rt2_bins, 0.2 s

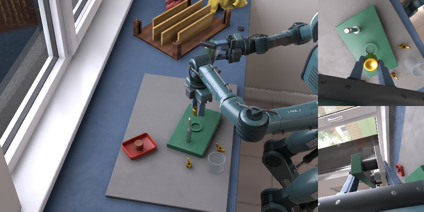R 499 -137 214, 91 41 0, 0 0 -100, 52. L 514 118 138, -1 -1 -100, -61 79 0, 31. Base. Camera 429 1337 1305, 13 -71 -69, -98 -19 1

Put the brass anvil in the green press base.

0 128 128 128 128 128 128 227 127 127 98 128 128 128 255 128 128 128
